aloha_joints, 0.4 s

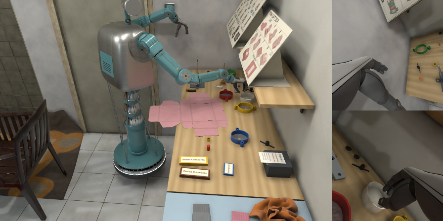R joints 27 38 -1 62 17 -36 23, 573 -588 81, 27 -15 -95, 83 -47 31, 18, tips 15 30 125, 21 63 125, 4 63 125. L joints 91 15 -67 90 51 -98 64, 552 37 371, 0 0 -100, -100 0 0, 96, tips 15 12 123, 21 -106 124, 4 -106 125. Torso joints 371. Base. Camera -853 -1611 988, 50 69 -53, 79 -61 -5
[1.592, 0.260, -1.176, 1.570, 0.885, -1.710, 1.121, 1.00, 0.015, 0.012, 0.123, 0.021, -0.106, 0.124, 0.004, -0.106, 0.125, 0.467, 0.669, -0.013, 1.080, 0.296, -0.631, 0.399, 0.19, 0.015, 0.030, 0.125, 0.021, 0.063, 0.125, 0.004, 0.063, 0.125, 0.371, 0.000, 0.000, 0.000]

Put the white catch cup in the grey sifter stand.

[1.592, 0.260, -1.175, 1.570, 0.885, -1.711, 1.121, 1.00, 0.015, 0.012, 0.123, 0.021, -0.106, 0.124, 0.004, -0.106, 0.125, 0.504, 0.624, -0.039, 0.902, 0.288, -0.482, 0.368, 0.18, 0.015, 0.030, 0.125, 0.021, 0.063, 0.126, 0.004, 0.063, 0.126, 0.371, 0.000, 0.000, 0.000]
